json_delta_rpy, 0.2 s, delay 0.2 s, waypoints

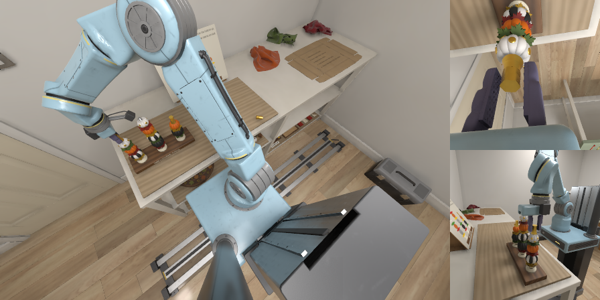R 454 298 230, 0 0 -100, -100 -5 0, 27. Camera -8 147 701, 37 -27 -89, -58 -81 0

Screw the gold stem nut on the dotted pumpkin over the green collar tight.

{"arm": {"position": {"x": 5.4, "y": -9.8, "z": 0.1}, "rotation": {"roll": 0.3, "pitch": -0.3, "yaw": 48.9}}}
